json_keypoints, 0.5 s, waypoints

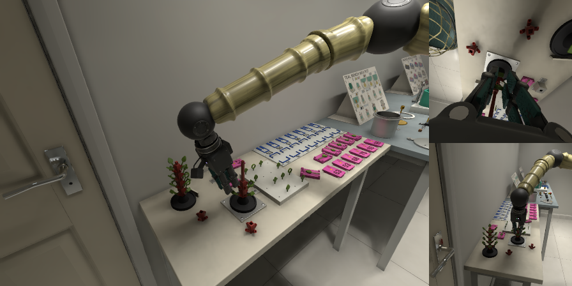R 770 170 125, -2 -34 -94, 100 -5 -1, 19. Camera 400 473 506, 72 -52 -46, -61 -79 -7
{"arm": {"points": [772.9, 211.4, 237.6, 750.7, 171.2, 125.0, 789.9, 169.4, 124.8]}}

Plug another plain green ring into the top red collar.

{"arm": {"points": [772.0, 202.4, 226.1, 759.3, 161.8, 113.5, 779.7, 160.9, 113.3]}}
